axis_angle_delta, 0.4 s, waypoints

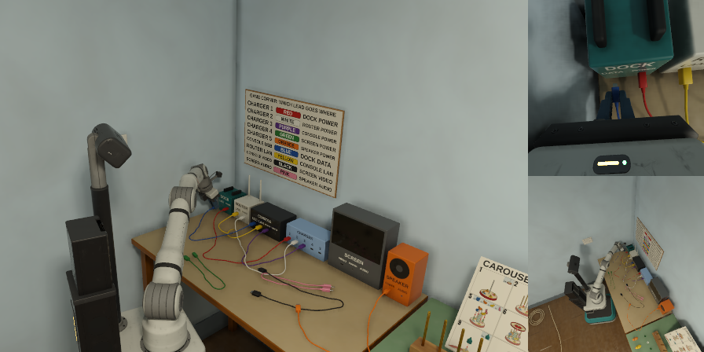R 519 655 43, 41 16 -90, 26 -96 -5, 13. Base. Camera -265 -1194 970, 46 81 -36, 87 -49 3

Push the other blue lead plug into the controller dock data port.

position: 0.9 0.4 0.2; rotation: -0.98 -0.19 0.00 1.8; gripper: 0.7
base: 0.0 0.0 0.0
